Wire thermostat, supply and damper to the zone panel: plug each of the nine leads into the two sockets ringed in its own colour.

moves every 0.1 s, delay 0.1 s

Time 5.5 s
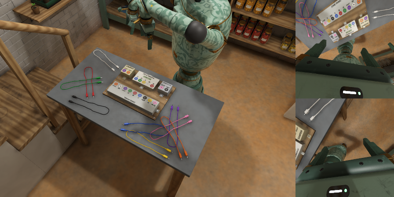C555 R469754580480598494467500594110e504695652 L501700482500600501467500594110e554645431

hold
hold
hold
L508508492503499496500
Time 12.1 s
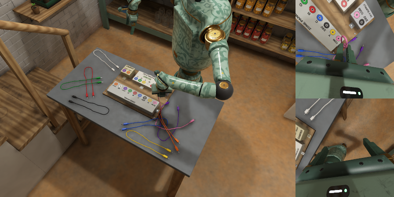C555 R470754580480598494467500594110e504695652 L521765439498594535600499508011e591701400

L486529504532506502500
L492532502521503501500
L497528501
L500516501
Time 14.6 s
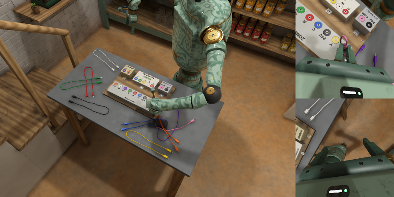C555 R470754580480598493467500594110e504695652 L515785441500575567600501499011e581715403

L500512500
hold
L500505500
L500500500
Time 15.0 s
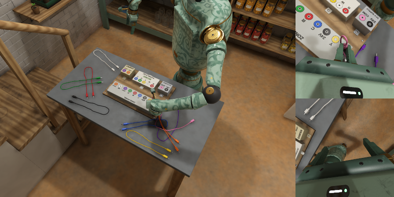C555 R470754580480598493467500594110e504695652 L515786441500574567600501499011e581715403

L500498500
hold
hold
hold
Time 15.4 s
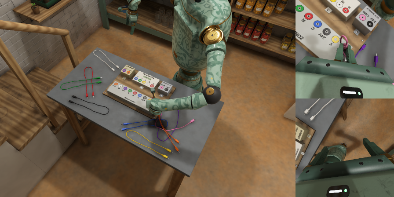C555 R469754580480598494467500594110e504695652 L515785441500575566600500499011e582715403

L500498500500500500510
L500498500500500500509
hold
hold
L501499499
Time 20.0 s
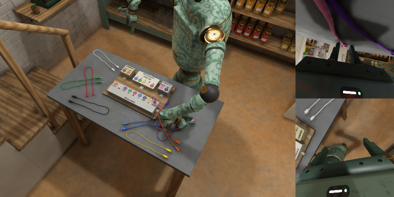C555 R469754580480598494467500594110e504695652 L574798415579557521475499597028e579711403

L501503499
hold
hold
hold
L501490499
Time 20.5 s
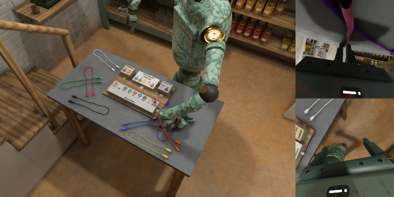C555 R469754580480598493467500594110e504695652 L574797415580557521475499597011e578712403

L501475499500501501500
L499455502503502503500
L496442507506503506500
L490442514513506512500
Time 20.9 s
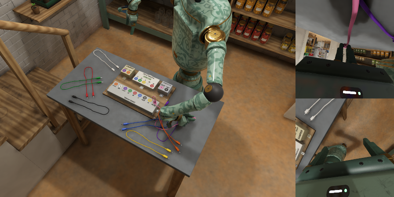C555 R469754580480598494467499594110e504695652 L574784415578560521477497597011e587702400

L483449522519511517500
L476461529522514521500
L472472534522515523500
L469481538521516524500
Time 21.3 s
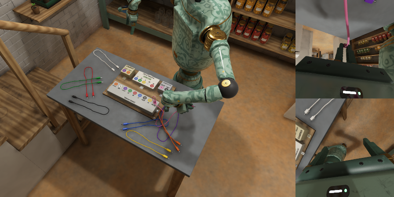C555 R470754580480598494467499594110e504695652 L567767423565571525494472596011e596697399

L468488540519516525500
L467492541518516526500
L466495540517517526500
L467497540515518527500
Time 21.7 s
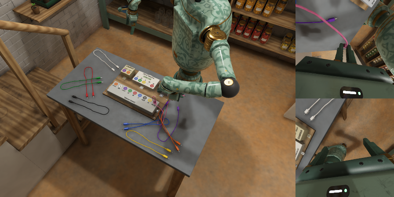C555 R469754580480598494467499594110e503695652 L553761439544583533530452582011e596696399

L467499540514518528500
L469501538513518528500
L470504536512518528500
L473507533510518529500
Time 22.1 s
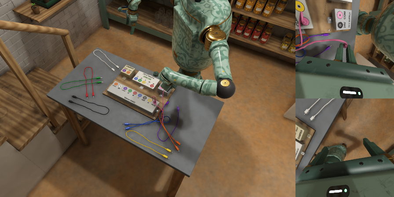C555 R469754580480598494467499594110e503695652 L540761455520589542567456560011e592698399

L475510530509518530500
L480518525508518531500
L485525519507516529500
L492527511504510519500e502511502
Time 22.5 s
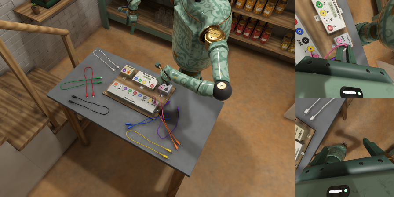C555 R469754580480598494467500594110e504695652 L528767468492585552594489531011e591705400

L497525504
L499516501
hold
hold
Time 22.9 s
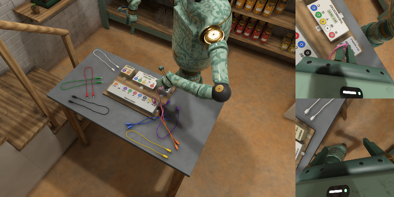C555 R469754580480598494467500594110e504695652 L527775470486583555597500526011e591707400

hold
hold
hold
L500504500501501500500
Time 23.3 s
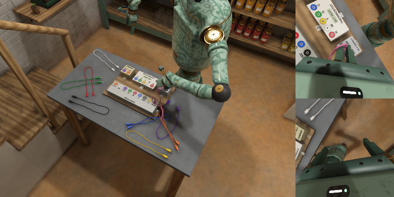C555 R469754580480598494467500594110e504695652 L527775470486583554597500526011e591707400

L501508500
L501508500501500500500
L500506500
L500506501
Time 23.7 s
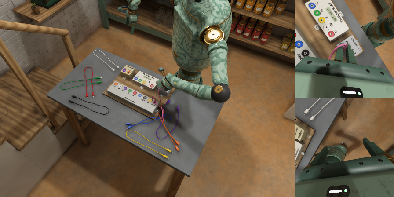C555 R469754580480598494467500594110e504695652 L527778470486582556597499525011e590708400

L500508501
L500513500
L501517500
L501514500
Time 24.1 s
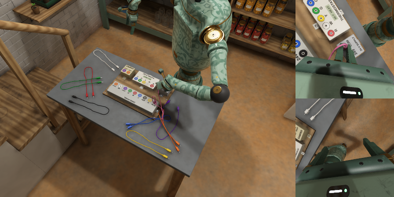C555 R470754580480598494467500594110e504695652 L527782470486582556597499525011e590710401

L501509500
L501504500
L501499500
L501498500
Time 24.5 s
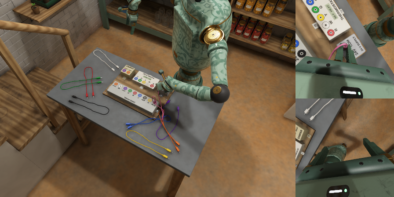C555 R470754580480598494467500594110e504695652 L527782470485581557597500525011e590710401

hold
hold
hold
L501498500500500499510
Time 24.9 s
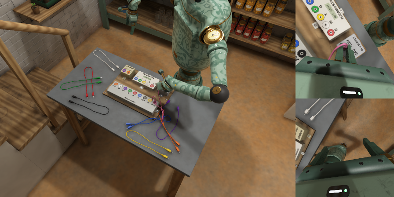C555 R469754580480598494467500594110e504695652 L527782470486582556597499525011e589710401

L501498500500500499509
hold
hold
L500497499
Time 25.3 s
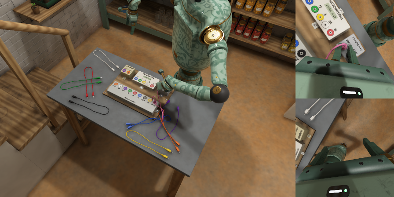C555 R470754580480598494467500594110e504695652 L527782470486582556597499525020e589710401

L501487493
L503475487498499500500
L506465480489497497500
L509461475478494493503
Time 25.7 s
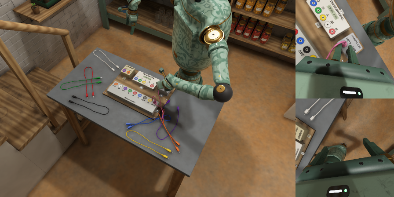C555 R469754580480598494467499594110e504695652 L528773465487586550596499527020e594705400

L510468474471489490503
L510478476469485488504
L510486477470482487500e464486502
L510490477472479486500e460485504
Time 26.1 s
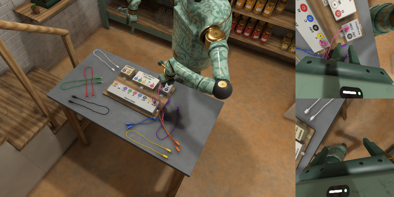C555 R469754580480598494467499594110e504695652 L533762455497600509588498547024e586698400

L511493477475476485500e461484506
L512495478479474484503e465483508
L511497479483472484500
L511499480485470483500
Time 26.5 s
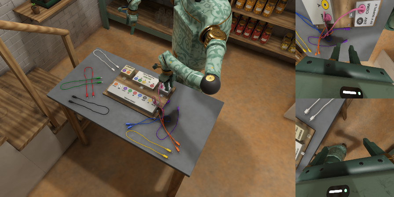C555 R469754580480598494467500594110e504695652 L538760446522596483565499576027e572692402

L512501481488469483500
L511501482492468485500
L510502483495467486500
L510503485497466487503
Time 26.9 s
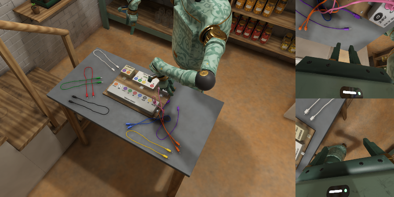C555 R469754580480598494467500594110e504695652 L542761438551585489523499597027e569688403

L509505486498466489500
L509506487500466490500
L509508489501466491500
L508509490502465492500
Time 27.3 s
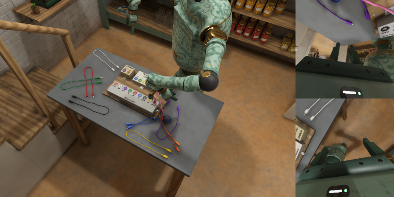C555 R469754580480598493467500594110e504695652 L546764433562576518472500596030e573689402

L507511491503465494500e527516493
L506513492503465496500
L506517494503464496500
L505521496503465497500
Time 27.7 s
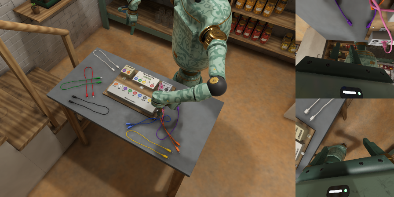C555 R469754580480598494467500594110e504695652 L548768430552571548432500573030e582694400

L505532499502468499500e527517499
L505539501501473500500
L504538502501484500500
L502530503
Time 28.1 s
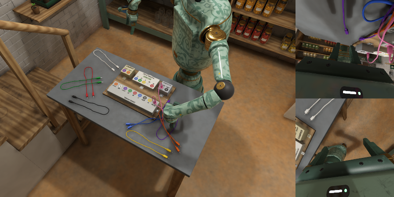C555 R470754580480598494467500594110e504695652 L550784430527567569407500537030e592702400

L500516502
L500505501
hold
hold
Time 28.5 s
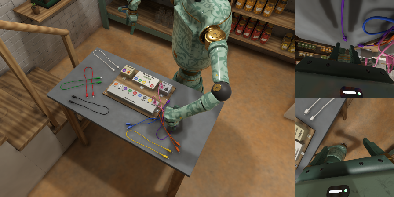C555 R469754580480598494467500594110e504695652 L550788430527567569407500536030e590704400

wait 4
L500499500
hold
hold
hold
L504501509
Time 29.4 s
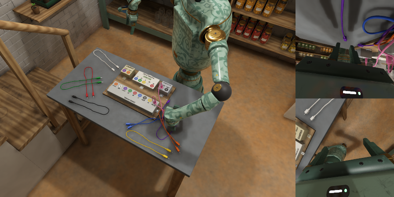C555 R469754580480598494467500594110e504695652 L550788430527567569407500537030e590704400

L506504516
L507512518
L506518515
L504519510
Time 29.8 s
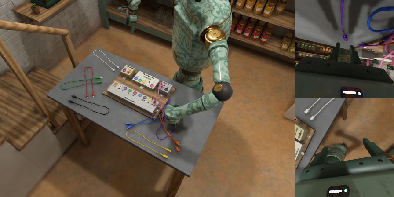C555 R470754580480598494467500594110e504695652 L552792436527567569407500537030e590706400

L502516505
L501511502
L501506501499501500470
hold
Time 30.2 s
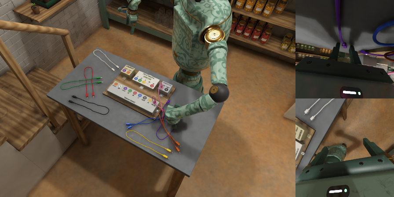C555 R469754580480598494467500594110e504695652 L553798438527567569407500537030e588708401

L501503500
hold
hold
hold
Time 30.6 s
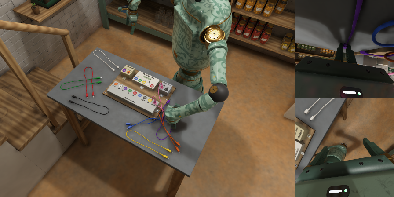C555 R470754580480598493467500594110e504695652 L553798438527567569407500537011e588708401

L501489500
L500472500
L496452502497505502500
L492441504494511503500
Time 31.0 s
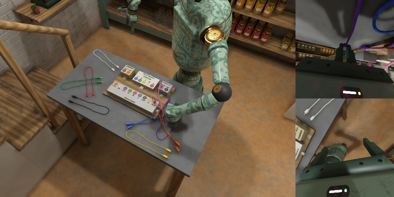C555 R469754580480598494467499594110e504695652 L552787438528569566408499539011e594703400

L484445507489520506500
L476455510485526510500
L468466512484529513500
L463475514485529514500
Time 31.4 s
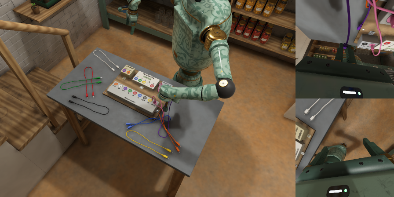C555 R469754580480598494467499594110e504695652 L543767442536585539427499568011e588696399

L460482516487529515500
L457487517489529517500
L454490517491529519500
L453493518493529520500
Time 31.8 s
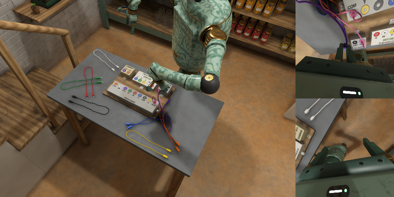C555 R469754580480598494467499594110e503695652 L525761449524597510462500593011e570692403

L452495519496529521500
L451496519498529521500
L451498518500529521500
L452500518502529521500
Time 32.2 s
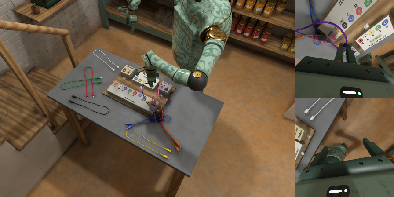C555 R469754580480598494467499594110e504695652 L506760455500600501499499600011e561693406

L453502518505529521500
L454503517507529521500
L456505515509529520500
L458507515511529519500
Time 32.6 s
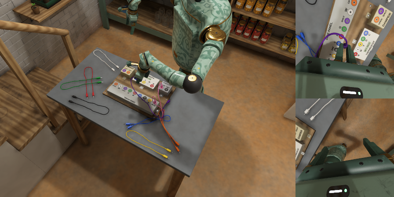C555 R469754580480598494467500594110e504695652 L486760463474596513541498591011e556701409

L462511514513529518500
L466515511514529516500
L472522508515528514500
L479530506515525512500
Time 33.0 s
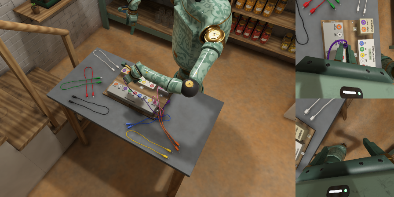C555 R469754580480598494467500594110e504695652 L470767469466581548579497561011e555716413

L488532503510515508500
L496529500504505504500
L500517498
hold
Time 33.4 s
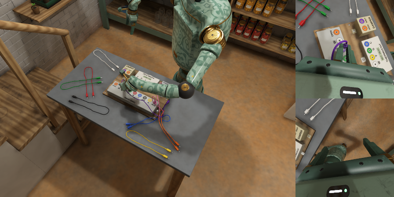C555 R469754580480598494467500594110e504695652 L466778470467573560587499549011e553726418

hold
hold
hold
hold
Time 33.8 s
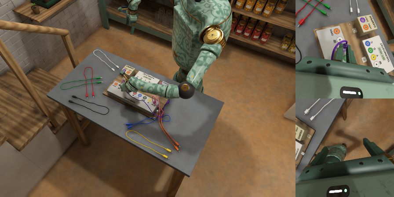C555 R469754580480598494467500594110e504695652 L466778470467573559587499550011e554726418

L501500499
hold
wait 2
L500504501501500500500
L500509501
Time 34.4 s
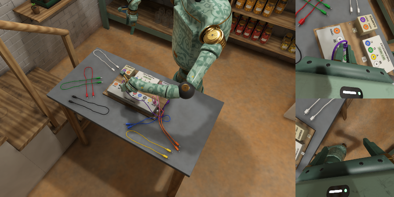C555 R469754580480598494467500594110e504695652 L466779470467573560587499550011e554726419

L500509501
L501506500
L501506500
L500508500
